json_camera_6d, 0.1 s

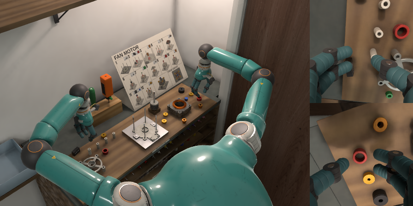R 235 -57 1588, -1 78 62, -86 31 -40, 32, tips 0 -25 146, 12 24 147, -12 24 147. L -289 141 1324, -2 76 65, 76 43 -49, 25, tips 0 22 145, 12 -20 147, -12 -20 147. Base. Camera 1046, -1 -77 -64
{"right": {"position": [0.235, -0.057, 1.588], "rotation": [0.508, 0.540, -0.671, -0.861, 0.309, -0.404], "gripper": 0.032, "thumb": [0.000, -0.025, 0.146], "index": [0.012, 0.024, 0.147], "middle": [-0.012, 0.024, 0.147]}, "left": {"position": [-0.289, 0.141, 1.324], "rotation": [0.654, -0.481, 0.584, 0.757, 0.432, -0.491], "gripper": 0.025, "thumb": [0.000, 0.022, 0.145], "index": [0.012, -0.020, 0.147], "middle": [-0.012, -0.020, 0.147]}, "base": [0.000, 0.000, 0.000]}

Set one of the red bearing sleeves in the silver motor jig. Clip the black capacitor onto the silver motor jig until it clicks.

{"right": {"position": [0.235, -0.057, 1.598], "rotation": [0.495, 0.545, -0.676, -0.869, 0.301, -0.394], "gripper": 0.033, "thumb": [0.000, -0.026, 0.146], "index": [0.012, 0.024, 0.147], "middle": [-0.012, 0.024, 0.147]}, "left": {"position": [-0.316, 0.155, 1.324], "rotation": [0.599, -0.510, 0.617, 0.800, 0.407, -0.441], "gripper": 0.026, "thumb": [0.000, 0.023, 0.145], "index": [0.012, -0.021, 0.147], "middle": [-0.012, -0.021, 0.147]}, "base": [0.000, 0.000, 0.000]}
